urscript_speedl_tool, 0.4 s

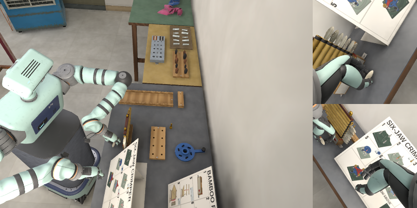R -233 940 322, 0 100 1, 99 0 17, 24, tips 12 21 104, 17 58 106, 3 58 105. L -189 1051 545, 3 100 9, -97 0 24, 14, tips 12 -26 104, 17 -52 104, 4 -53 105. Base. Camera 1063, 4 78 62, 100 -5 0

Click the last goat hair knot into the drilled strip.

speedl(in_tool([0.000, 0.000, 0.000, 0.00, 0.00, 0.00]), a=5) # right
rq_move(179) # right
set_thumb([0.000, 0.000, 0.000]) # right
set_index([0.000, 0.000, 0.000]) # right
set_middle([0.000, 0.000, 0.000]) # right
speedl(in_tool([-0.001, 0.000, -0.017, 0.00, 0.00, 0.00]), a=5) # left
rq_move(169) # left
set_thumb([0.000, 0.005, 0.002]) # left
set_index([0.003, -0.010, 0.001]) # left
set_middle([0.000, 0.000, 0.000]) # left
set_base([0.000, 0.000, 0.000])
